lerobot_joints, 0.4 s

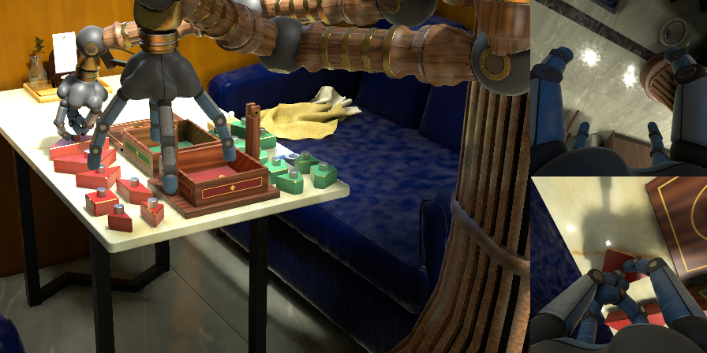R joints 58 78 -95 47 70 -64 -133, 800 -779 59, 21 -26 -94, -57 75 -33, 0, tips 0 12 158, 25 0 179, 0 -25 113, -25 0 179. L joints -51 81 66 106 -88 -115 38, 653 184 358, 0 0 -100, 0 -100 0, 195, tips 0 110 179, 110 0 179, 0 -110 179, -110 0 179. Torso joints 240. Base. Camera 773 1525 895, -20 -90 -39, -98 20 2
{"right_j1.pos": 57.9, "right_j2.pos": 77.9, "right_j3.pos": -95.0, "right_j4.pos": 46.5, "right_j5.pos": 69.9, "right_j6.pos": -63.6, "right_j7.pos": -132.9, "right_grip.pos": 0, "right_thumb_x.pos": 0.0, "right_thumb_y.pos": 12.1, "right_thumb_z.pos": 158.2, "right_index_x.pos": 24.8, "right_index_y.pos": 0.0, "right_index_z.pos": 179.0, "right_middle_x.pos": 0.0, "right_middle_y.pos": -24.7, "right_middle_z.pos": 113.0, "right_ring_x.pos": -24.8, "right_ring_y.pos": 0.0, "right_ring_z.pos": 179.0, "left_j1.pos": -51.5, "left_j2.pos": 81.3, "left_j3.pos": 65.9, "left_j4.pos": 106.3, "left_j5.pos": -87.8, "left_j6.pos": -115.4, "left_j7.pos": 37.5, "left_grip.pos": 100, "left_thumb_x.pos": 0.0, "left_thumb_y.pos": 109.7, "left_thumb_z.pos": 178.9, "left_index_x.pos": 109.8, "left_index_y.pos": 0.0, "left_index_z.pos": 178.8, "left_middle_x.pos": 0.0, "left_middle_y.pos": -109.8, "left_middle_z.pos": 178.8, "left_ring_x.pos": -109.8, "left_ring_y.pos": 0.0, "left_ring_z.pos": 178.8, "t1.pos": 240.2, "forward.pos": 0.0, "left.pos": 0.0, "turn_left.pos": 0.0}

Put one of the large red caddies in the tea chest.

{"right_j1.pos": 57.8, "right_j2.pos": 77.7, "right_j3.pos": -95.0, "right_j4.pos": 46.3, "right_j5.pos": 69.8, "right_j6.pos": -63.4, "right_j7.pos": -133.0, "right_grip.pos": 0, "right_thumb_x.pos": 0.0, "right_thumb_y.pos": 13.6, "right_thumb_z.pos": 158.2, "right_index_x.pos": 25.1, "right_index_y.pos": 0.0, "right_index_z.pos": 179.2, "right_middle_x.pos": 0.0, "right_middle_y.pos": -26.3, "right_middle_z.pos": 114.1, "right_ring_x.pos": -25.1, "right_ring_y.pos": 0.0, "right_ring_z.pos": 179.2, "left_j1.pos": -51.5, "left_j2.pos": 81.3, "left_j3.pos": 65.9, "left_j4.pos": 106.4, "left_j5.pos": -87.8, "left_j6.pos": -115.4, "left_j7.pos": 37.5, "left_grip.pos": 100, "left_thumb_x.pos": 0.0, "left_thumb_y.pos": 109.7, "left_thumb_z.pos": 178.9, "left_index_x.pos": 109.8, "left_index_y.pos": 0.0, "left_index_z.pos": 178.8, "left_middle_x.pos": 0.0, "left_middle_y.pos": -109.8, "left_middle_z.pos": 178.8, "left_ring_x.pos": -109.8, "left_ring_y.pos": 0.0, "left_ring_z.pos": 178.8, "t1.pos": 240.1, "forward.pos": -0.1, "left.pos": 0.0, "turn_left.pos": 0.0}
